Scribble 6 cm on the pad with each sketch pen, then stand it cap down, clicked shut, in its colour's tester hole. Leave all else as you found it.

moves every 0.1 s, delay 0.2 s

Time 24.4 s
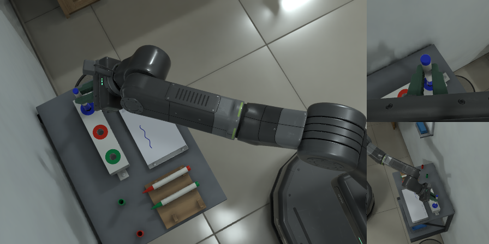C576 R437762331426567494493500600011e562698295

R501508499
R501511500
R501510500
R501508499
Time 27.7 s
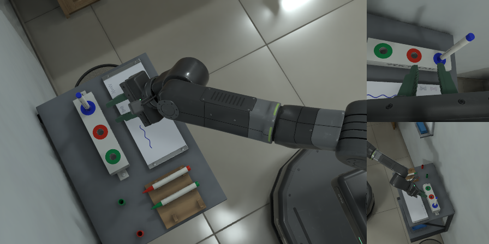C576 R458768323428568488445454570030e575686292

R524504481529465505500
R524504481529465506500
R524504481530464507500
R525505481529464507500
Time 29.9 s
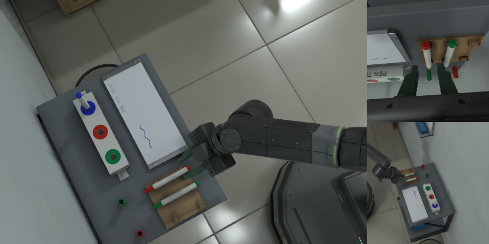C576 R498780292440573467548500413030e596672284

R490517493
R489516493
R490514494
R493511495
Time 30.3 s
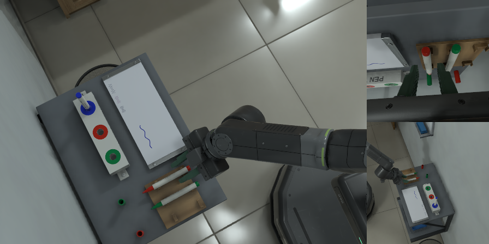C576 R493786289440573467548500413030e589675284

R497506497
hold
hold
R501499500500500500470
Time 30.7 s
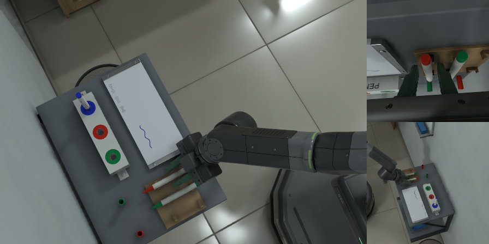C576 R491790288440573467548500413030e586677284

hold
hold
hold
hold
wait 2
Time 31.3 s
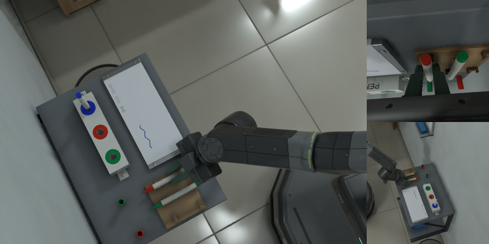C576 R491790288440573467548500413012e586677284

hold
R501490499
R501481500499502499500
R499473503494509497500
R497471508487518494500
R495476512481526491500
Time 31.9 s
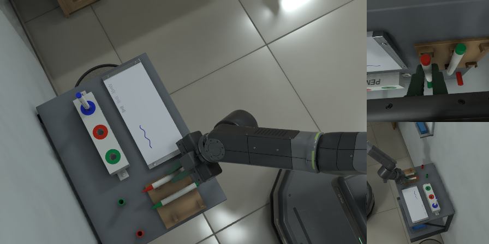C576 R491786288440573467547499412011e588676283

R494484515476532489500
R494489516474534489500
R493489517473535489500
R494490516473535490500
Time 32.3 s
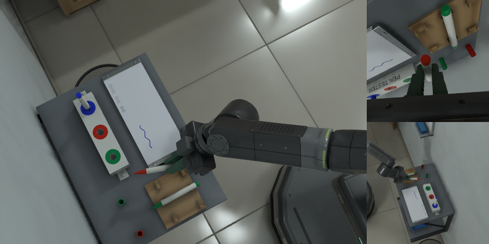C576 R489776293438573470511470405011e592674283

R494491516473535490500
R494491516473534491500
R494492516472534491500
R493493516472535491500
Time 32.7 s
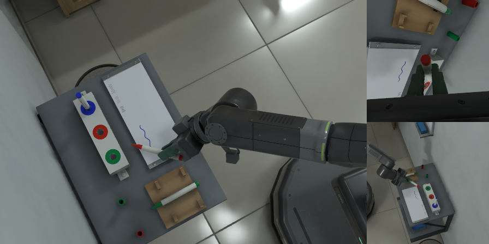C576 R486772300435572474458438434011e593674285

R493495516472534492500
R494495516472534493500
R494495516471534493500
R494496516471534493500
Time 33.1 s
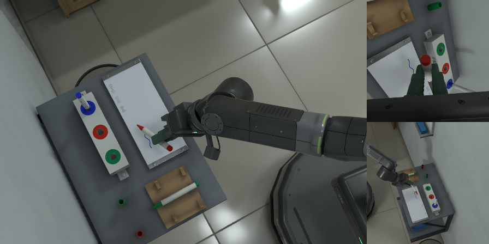C576 R482770308433571478429430493011e591674287

R494498516471534494500
R494499516471534494500
R494500516471533495500
R495500515472532496500
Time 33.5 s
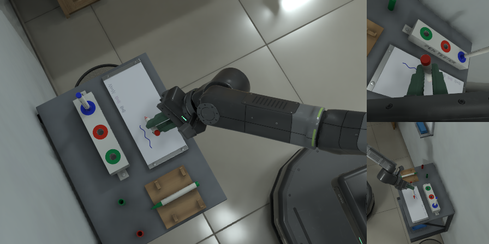C576 R479768316430569483439454564011e589676289

R495500513474529496500
R496500510480522497500
R498500507487515499500
R500499503494508500500
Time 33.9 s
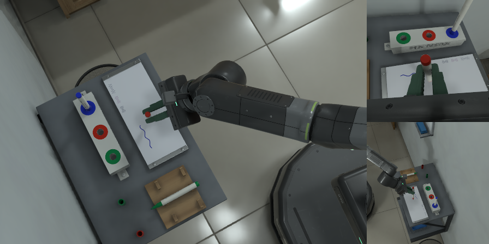C576 R476769322428569487471487595011e587677291

R501499500498503500500
hold
hold
R501505500
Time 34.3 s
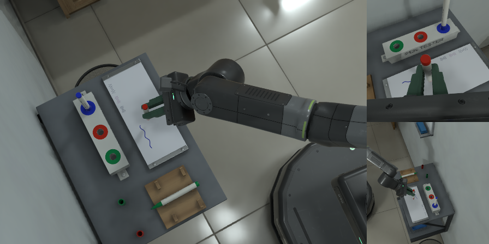C576 R475769324428568489485500599011e587678292

R501510499
R501507495
R501503492
R504503491
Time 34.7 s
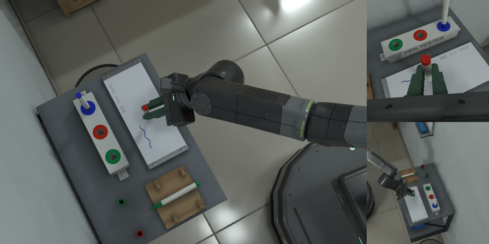C576 R475771324428568489485500599011e586678292

R508503492
R510503493
R509503493
R506503491499499498500
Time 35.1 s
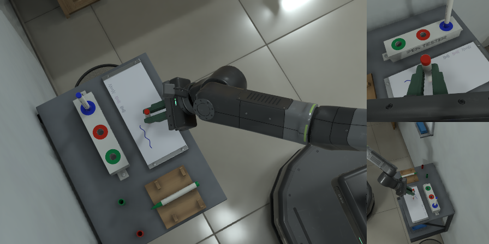C576 R477771321427567490485499599011e587677291

R503503489
R501503488
R501503488
R504503490
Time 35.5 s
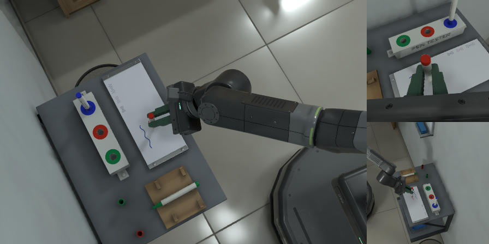C576 R479771318427568490485499599011e589676289

R508503491
R509503493
R509503493
R507503491
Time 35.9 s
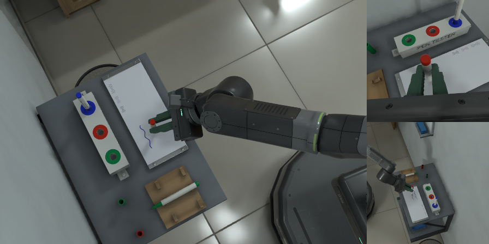C576 R480771315427567490485499599011e590675288

R503503489
R501503488
R501503489
R504503490
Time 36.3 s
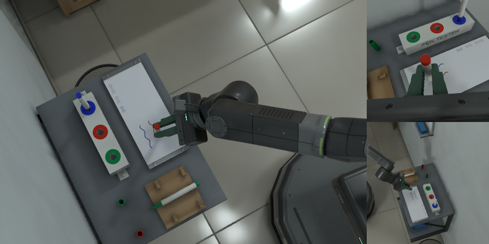C576 R482771313427568489485499599011e592674286

R507502492
R507497493
R505491494
R503491496
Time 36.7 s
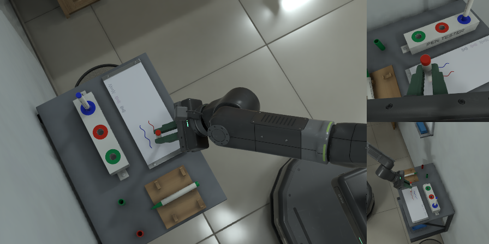C576 R484771309427568489485499599011e594673284

hold
R501499499
hold
R501497499
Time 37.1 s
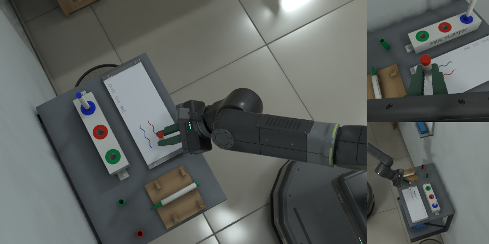C576 R484769308428568489484500599011e595672284

R501491500
R500484498
R498480487500498500500
R495480474500496500500
R492487460500494500500
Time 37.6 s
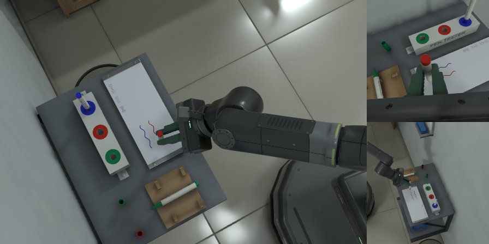C576 R484765307428568488484500599011e598671282

R489496449500492500500
R488499445500491501500
R488499445500491501500
R488499445499490500500
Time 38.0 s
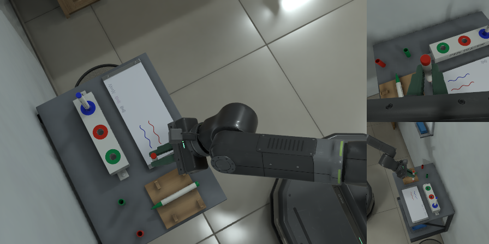C576 R481760291429569483476500597011e598671278

R488500446499491500500
R490499452500492500500
R492500459500493501500
R495503472499495501500
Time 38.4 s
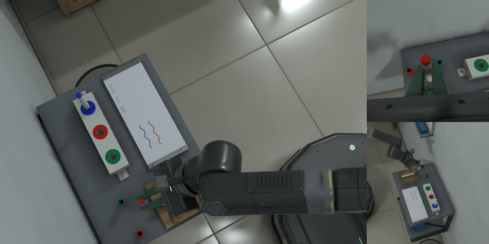C576 R475761267432568473463500593011e594672271

R498505483499497500500
R500503493
hold
R501499500
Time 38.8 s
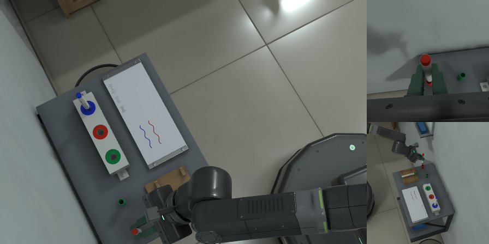C576 R472762254434568467456500590011e591674267

hold
R501500500
R501504500
R501508500
R501512500
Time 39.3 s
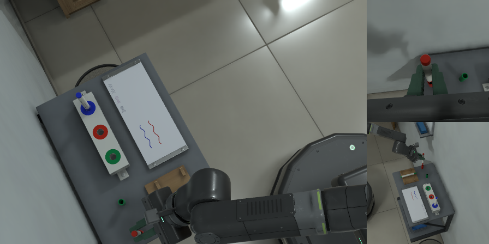C576 R472762254435568467455501590011e591674267

R501514500
R501514500
R501512500
R501509500
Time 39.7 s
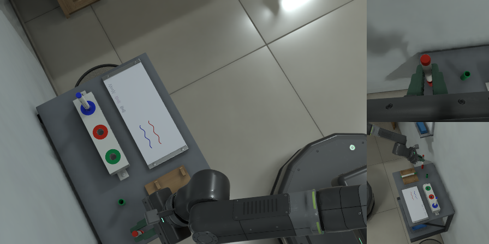C576 R472768253435568467455501590011e588675267

R501507500
R501505500
R501505500
R501505500501499499500
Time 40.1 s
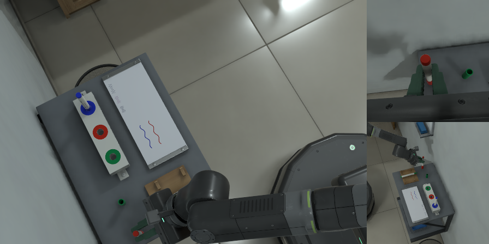C576 R472771254434568467455500590011e586676267

hold
hold
R501496500
R501485500
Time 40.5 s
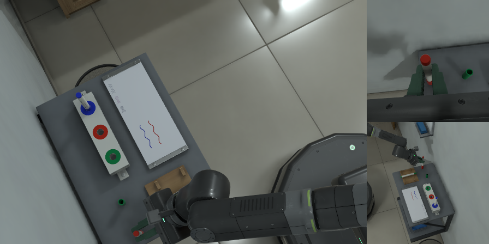C576 R472771254434567467455500589011e586676267

R499470502500501500500
R498463508500502500500
R490474526500504500500
R482489545500507500500
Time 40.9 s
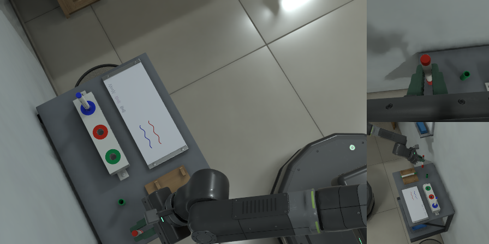C576 R472765254435568467455500589011e589675267

R477498555500508500500
R477498556500509501500
R478499555500509501500
R478499555501509501500
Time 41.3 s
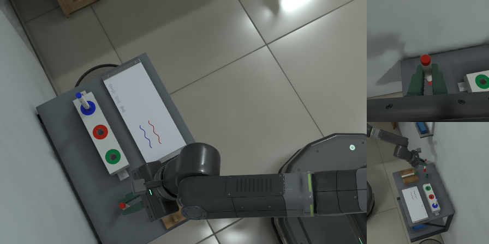C576 R465758271433569473463501593011e587676272

R478499556501509500500
R479499554500509500500
R481499549500508501500
R484501541501506501500
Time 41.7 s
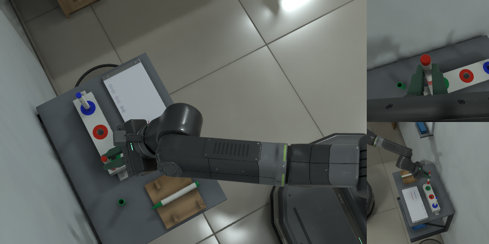C576 R453758298429569484478500597011e576683282

R489505528501504500500
R495509515500503500500
R499505506
R501501501
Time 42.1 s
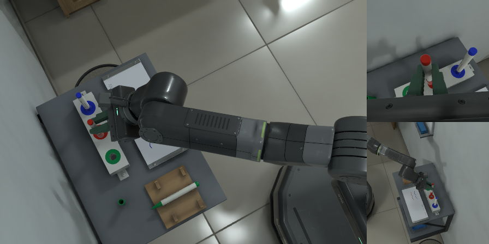C576 R446760314428569489485500599011e571688287

hold
hold
hold
R501501499
R501503499
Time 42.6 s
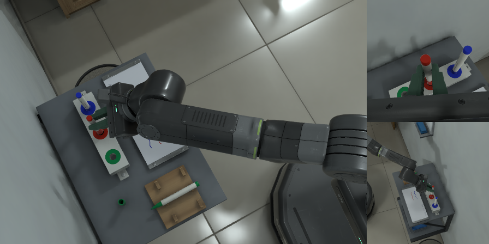C576 R446762315428568490486500599011e570689288

R501504499
R501505500
R501508500
R502510500
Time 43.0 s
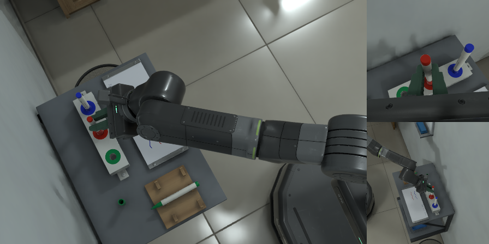C576 R446764315428569490486500599011e569690288

R502510499
R501508499
hold
hold
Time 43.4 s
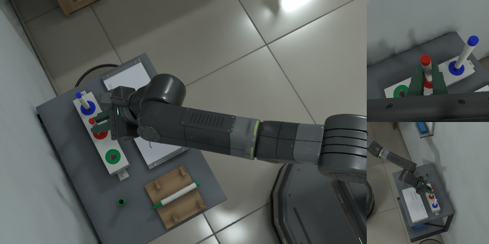C576 R446768315428568490486500599011e568691288

hold
R501499500500500500519
hold
hold
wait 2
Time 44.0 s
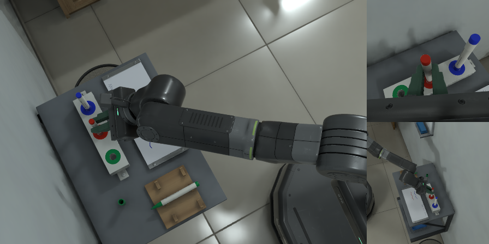C576 R446769315428569490486500599029e568691288

hold
hold
hold
hold
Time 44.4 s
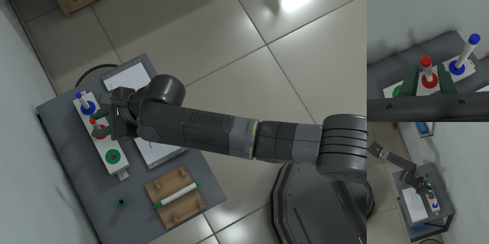C576 R446769315428569490486500599030e568691288

hold
hold
hold
hold
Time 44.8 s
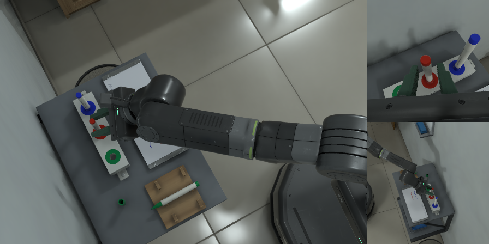C576 R446769315428569490486500599030e568691288

R503499500
R510497500
R519495501501499501500
R528494499507493501500
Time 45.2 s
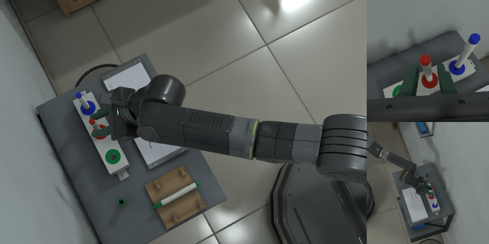C576 R446769315428569490486500599030e568691288

R533495495514485501500
R530498490522476503500
R526501485527469504500
R523502483530466504500
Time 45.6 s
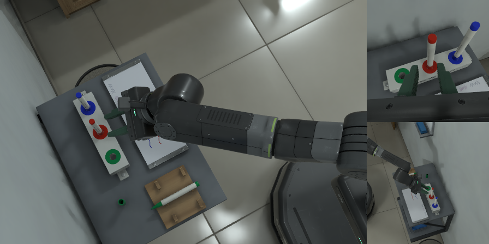C576 R457767315428569489475489596030e576684288

R522502483530466505500
R523503483530466505500
R523503483530465506500
R523503484529465506500
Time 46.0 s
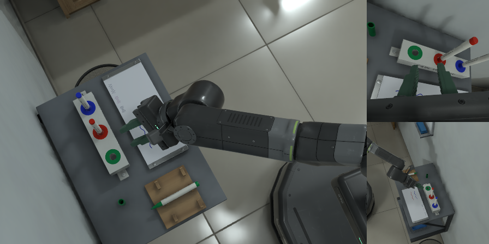C576 R467768308429569484438450561030e583679286

R523504484529465507500
R523505483529465507500
R522505483529465508500
R522506483528465509500
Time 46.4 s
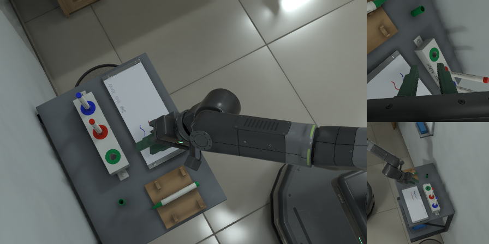C576 R477770301432570479429430496030e588676284

R523506484528465509500
R523506484528465509500
R523507483527465510500
R523508483527465510500
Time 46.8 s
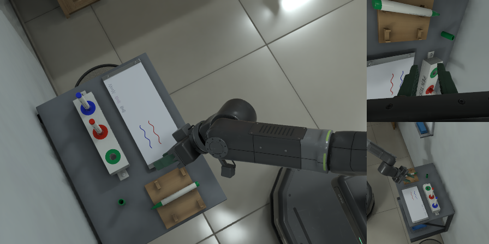C576 R486773294435571475457438435030e594673282

R523508484527465511500
R521507485525466511500
R519507486523469510500
R516506489518475508500
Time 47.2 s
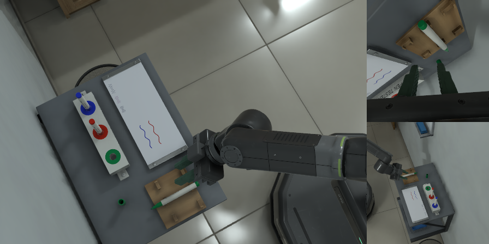C576 R496777287438572470509469405030e598671280

R511504492512483505500
R506502496506492503500
hold
hold
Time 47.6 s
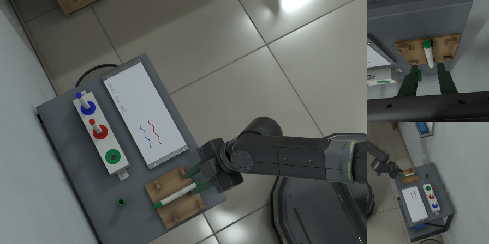C576 R503780282441573467548499412030e601670279

hold
hold
hold
R500500500
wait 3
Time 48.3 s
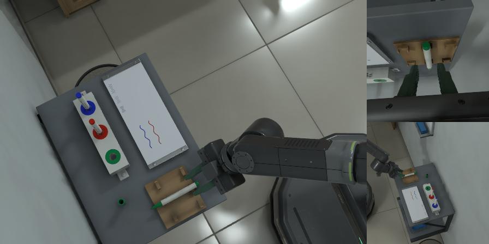C576 R503780282440573467548500412030e600670279

R497506497
R492512495
R489516493500499500500
R489516493
R490514494
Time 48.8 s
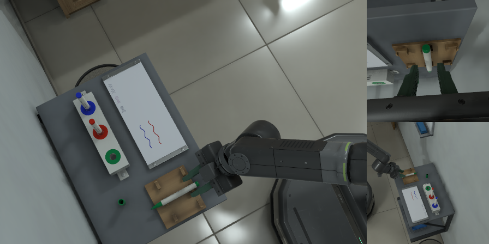C576 R501783281440573467548500412030e597671279

R493511495
R497506498
hold
R501499500
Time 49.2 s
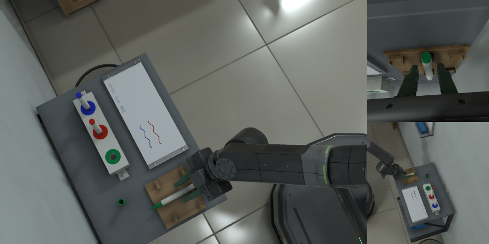C576 R497789278441573467549500413030e590674280

R501499499500500500470
hold
hold
hold
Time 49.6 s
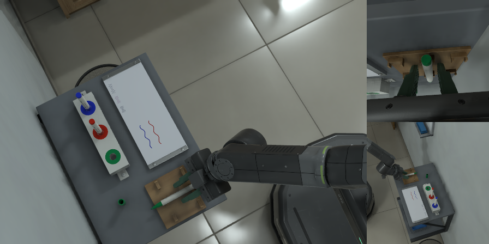C576 R496790278441573467549500413028e589675280

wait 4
R501491500
R501481501499502499500
R499473505494510497500
R497471511487518494500
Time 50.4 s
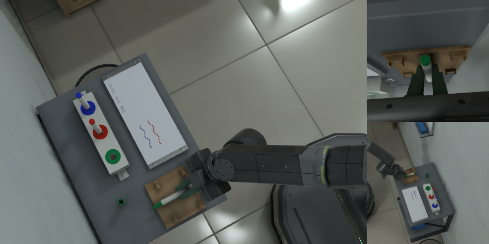C576 R496789278441573467549500413011e590674279

R495477517481526491500
R494485521476533489500
R493489522474535489500
R494489522473535490500
